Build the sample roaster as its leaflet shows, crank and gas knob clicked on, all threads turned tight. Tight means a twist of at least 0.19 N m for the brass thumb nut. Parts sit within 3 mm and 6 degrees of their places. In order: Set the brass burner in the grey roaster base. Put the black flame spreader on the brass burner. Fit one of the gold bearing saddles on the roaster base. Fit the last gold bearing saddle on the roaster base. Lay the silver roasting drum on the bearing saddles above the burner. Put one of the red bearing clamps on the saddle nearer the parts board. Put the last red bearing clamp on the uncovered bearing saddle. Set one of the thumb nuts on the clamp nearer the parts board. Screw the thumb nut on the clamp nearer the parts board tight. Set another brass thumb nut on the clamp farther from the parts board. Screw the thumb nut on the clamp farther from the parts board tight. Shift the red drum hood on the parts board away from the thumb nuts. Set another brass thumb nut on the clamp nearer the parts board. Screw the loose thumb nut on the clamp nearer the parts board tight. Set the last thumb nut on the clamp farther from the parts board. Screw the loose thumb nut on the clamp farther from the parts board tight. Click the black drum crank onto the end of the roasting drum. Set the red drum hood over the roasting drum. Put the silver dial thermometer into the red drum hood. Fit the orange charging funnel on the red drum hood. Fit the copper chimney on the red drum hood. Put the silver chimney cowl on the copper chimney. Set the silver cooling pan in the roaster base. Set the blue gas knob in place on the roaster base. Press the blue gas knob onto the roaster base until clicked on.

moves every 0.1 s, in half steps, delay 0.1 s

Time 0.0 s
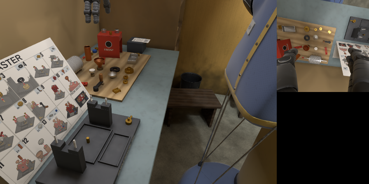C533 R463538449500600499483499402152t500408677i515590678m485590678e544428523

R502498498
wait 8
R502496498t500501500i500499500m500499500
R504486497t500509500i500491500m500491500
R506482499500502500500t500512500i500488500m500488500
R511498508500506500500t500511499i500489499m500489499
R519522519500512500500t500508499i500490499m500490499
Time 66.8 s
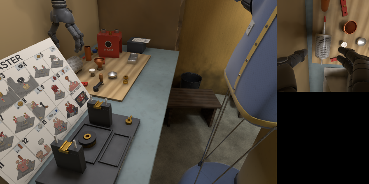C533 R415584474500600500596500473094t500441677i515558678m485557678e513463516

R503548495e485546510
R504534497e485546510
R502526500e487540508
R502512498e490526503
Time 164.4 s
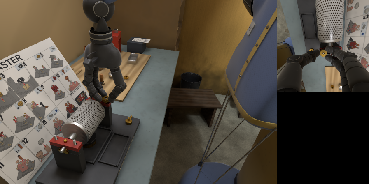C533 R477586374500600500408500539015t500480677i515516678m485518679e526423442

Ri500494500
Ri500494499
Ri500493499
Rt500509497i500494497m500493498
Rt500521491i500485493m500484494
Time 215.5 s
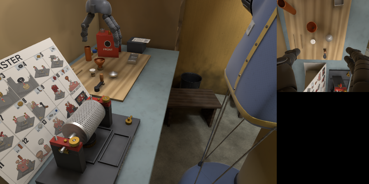C533 R459569465499600499595500470144t500416677i515583678m485583678e536451538

R499500603502490500500e542510548
R499498603502490500500e539512547
R499498601500492500500e539512543
R499498601500492500500e536512539
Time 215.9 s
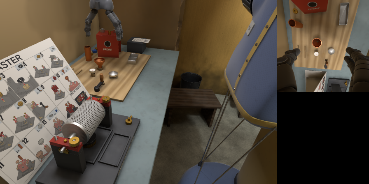C533 R458570488500600499597500477144t500416677i515583678m485583678e545453549

R497498604502492500500e534514535
R497498602502490502500e533512532
R499498601502490502500e530510528
R499498603502492500500e526512526
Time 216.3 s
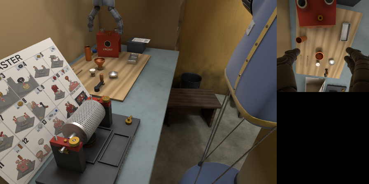C533 R457570514500600499599500485144t500416677i515583678m485583678e556456559

R499502601502492500500e522514523
R499506591502492500500e517514520
R499506575502494502500e510514515
R498508557502496502500
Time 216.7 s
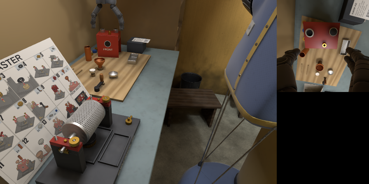C533 R457571533500600499600500491144t500416677i515583678m485583678e560457562

R502514540502496500500
R501518522
R501518506
R502510498
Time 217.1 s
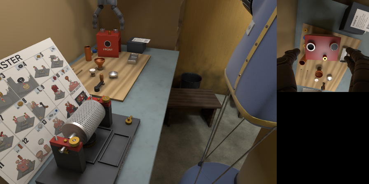C533 R457575543500600499600500493144t500416677i515583678m485583678e561460564

hold
R502498498
hold
hold
hold
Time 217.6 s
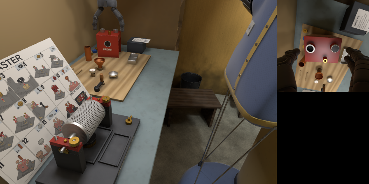C533 R456577544500600499600500493144t500416677i515583678m485583678e561461565

R501496496
R501494494
hold
hold
hold
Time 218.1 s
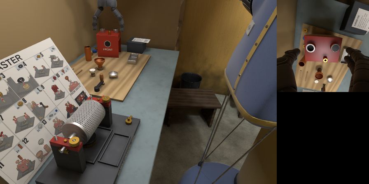C533 R456576543500600499600500493144t500416677i515583678m485583678e561461565

R502508498
R500518498500498500500e491528509
R500522498e490536514
R500520498e492534513
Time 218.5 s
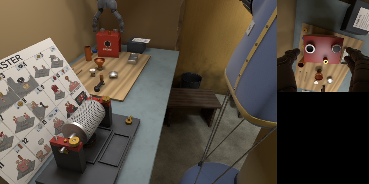C533 R456579543500600499600500494144t500416677i515583678m485583678e560463565

R502518498
R501512496
R501508496
R502504498
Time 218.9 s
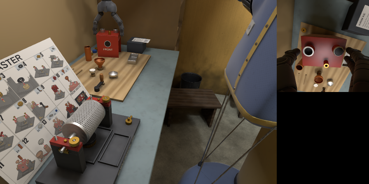C533 R456584543500600499600500494144t500416677i515583678m485583678e559467567

hold
R502498498
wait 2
Rt500504500i500496500m500496500
Rt500505500m500495500
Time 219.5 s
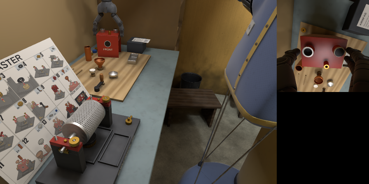C533 R456584543500600499600500494144t500416677i515583678m485583678e559468567

Ri500496500m500495500
Rt500503500i500496500m500496500
Ri500496500m500496500
Rt500502500i500496500m500496500
Rt500503500i500501500m500501500
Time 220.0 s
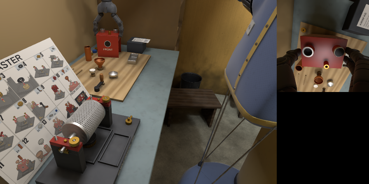C533 R456584543500600499600500494131t500422677i515576678m485576678e559468567

Rt500499500i500501500m500499500
Rt500510502i500491501m500491501
Rt500523503i500480502m500480502
Rt500533502i500474502m500474502
hold
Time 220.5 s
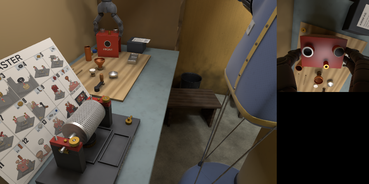C533 R456584543500600499600500494126t500426677i515574678m485573678e559468567

R502494498t500533501i500473502m500473502
R502492498
R502488498
R502484498
R501480496
R506474487
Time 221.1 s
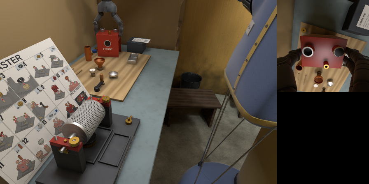C533 R456583543500600499600500494125t500426678i515574678m485573678e559467567

R515466478
R525468464
R533476453
R537488448
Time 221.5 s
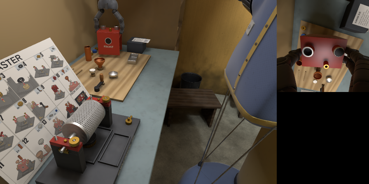C533 R459578539500600499600500494125t500426678i515574678m485573678e562465568

R533498451e507500503
R525510462e500504502
R516516473e496510503
R510518486e495516505
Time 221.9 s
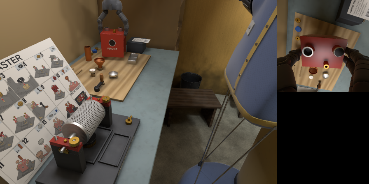C533 R465579530500600500600500494125t500426678i515574678m485573678e564464569

R505516495e494514503
R502510498
R502504498
R502500498
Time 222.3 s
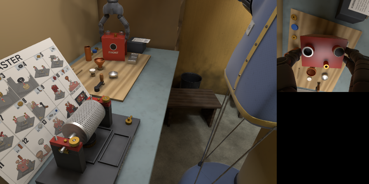C533 R466583528500600499600500494125t500426678i515574678m485573678e563466569

R502498498
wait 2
R502498498t500516502i500487502m500486502
Rt500499500i500500501m500500501
Rt500498500i500501500m500501500
Rt500497500i500502500m500502500
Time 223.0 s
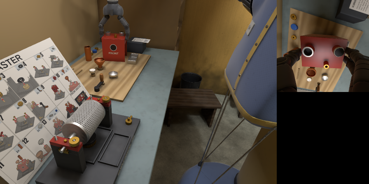C533 R466584528500600499600500494127t500425677i515575678m485575678e563467569

Rt500497500i500503500m500503500
Rt500493500i500507500m500507500
hold
hold
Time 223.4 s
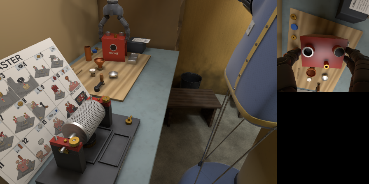C533 R466584528500600499600500494138t500419677i515580678m485579678e563467569

hold
hold
R502490498
R502478498
R501464496
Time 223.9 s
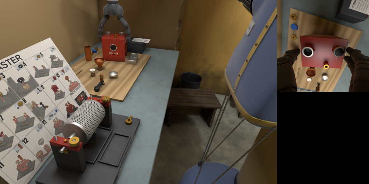C533 R466584528500600499600500494145t500415677i515583678m485583678e563467569

R501454496
R502460498
hold
hold
